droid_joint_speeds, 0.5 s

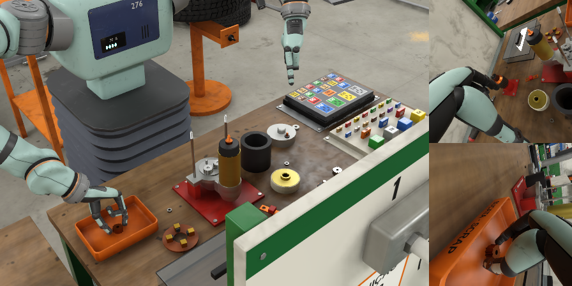R joints 87 81 -124 120 63 2 -29, 395 -246 18, 42 0 -91, 0 100 0, 14, tips 12 21 105, 13 58 105, 5 37 56. L joints 127 87 -119 124 110 -41 27, 445 212 251, 1 0 -100, -77 64 0, 58, tips 13 10 103, 13 -86 105, 5 -36 63. Torso joints 280. Base. Camera 1133 -520 795, -64 48 -60, 62 79 -3

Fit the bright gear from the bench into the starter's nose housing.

[0.60, 0.01, -0.49, 0.13, -0.02, 0.07, 0.22, 0.82, 0.000, 0.000, 0.000, 0.000, 0.000, 0.000, 0.000, -0.001, 0.007, -0.37, -0.25, -0.04, -0.18, -0.82, 0.32, 0.21, 0.61, 0.000, -0.024, 0.000, 0.001, 0.037, 0.000, 0.000, 0.000, 0.000, 0.000, 0.000, 0.000, 0.000]
